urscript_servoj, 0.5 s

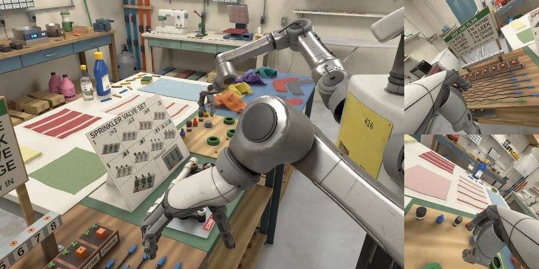R joints 57 109 -79 98 -113 51 -105, 481 -666 975, 0 0 -100, 58 -82 0, 42, tips 14 21 134, 25 80 135, 6 79 135, -11 44 71. L joints 56 86 -32 133 76 -84 61, 560 333 1179, 0 0 -100, -100 0 0, 104, tips 9 10 133, 25 -112 135, 6 -113 135, -11 -113 131. Torso joints 731. Base. Camera 560 716 1567, -4 -89 -46, -100 4 1
servoj([1.0008, 1.8964, -1.3774, 1.7019, -1.9652, 0.8905, -1.8335]) # right
rq_move(152) # right
set_thumb([0.014, 0.021, 0.134]) # right
set_index([0.025, 0.080, 0.135]) # right
set_middle([0.006, 0.079, 0.135]) # right
set_ring([-0.011, 0.044, 0.071]) # right
servoj([0.9861, 1.5075, -0.5614, 2.3165, 1.3197, -1.4617, 1.0691]) # left
rq_move(0) # left
set_thumb([0.009, 0.010, 0.133]) # left
set_index([0.025, -0.112, 0.135]) # left
set_middle([0.006, -0.113, 0.135]) # left
set_ring([-0.011, -0.113, 0.131]) # left
set_torso([0.731])
set_base([0.000, 0.000, 0.0000])

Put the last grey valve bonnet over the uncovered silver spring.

servoj([0.8915, 1.8456, -1.4387, 1.4194, -1.8396, 0.6927, -1.9787]) # right
set_thumb([0.014, 0.022, 0.134]) # right
set_ring([-0.011, 0.044, 0.070]) # right
servoj([0.9870, 1.5064, -0.5624, 2.3157, 1.3192, -1.4631, 1.0687]) # left
